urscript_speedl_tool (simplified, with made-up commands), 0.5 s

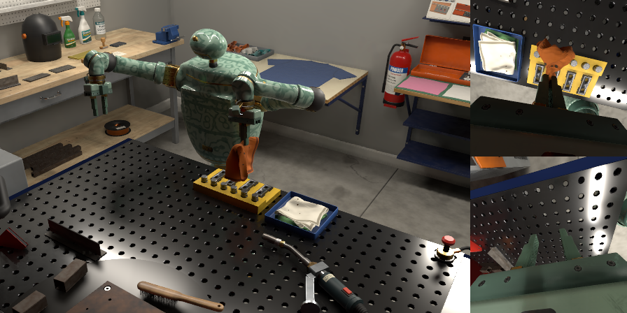R -553 795 1891, 4 97 -24, 55 17 82, 40. L 42 776 1585, 1 98 -19, -82 12 56, 3. Base. Camera 1026, 0 47 88, 100 -1 0

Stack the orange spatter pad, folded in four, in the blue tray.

right: speedl(in_tool([0.000, 0.000, 0.000, 0.00, 0.00, 0.00]), a=5)
right: rq_move(163)
left: speedl(in_tool([-0.045, -0.134, 0.027, 0.01, -0.06, 0.00]), a=5)
left: rq_move(255)
set_base([0.000, 0.000, 0.000])
